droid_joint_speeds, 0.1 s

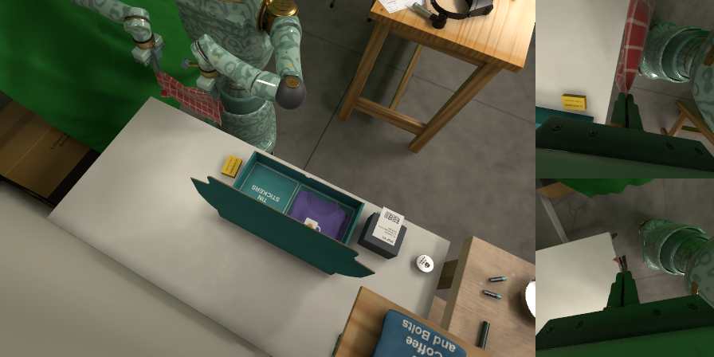R joints 118 42 -103 138 127 -96 34, 338 -145 956, -1 -1 -100, -100 2 1, 2. L joints 103 36 -88 135 130 -111 45, 339 115 957, 0 0 -100, -100 0 0, 2. Torso joints 265. Base. Camera 895 596 1864, -36 -16 -92, -46 89 2

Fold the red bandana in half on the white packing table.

[0.02, 0.00, 0.00, 0.03, 0.00, 0.00, 0.03, 1.00, 0.02, 0.00, 0.00, 0.04, 0.00, 0.01, 0.03, 1.00, 0.000, 0.000, 0.000, 0.00]
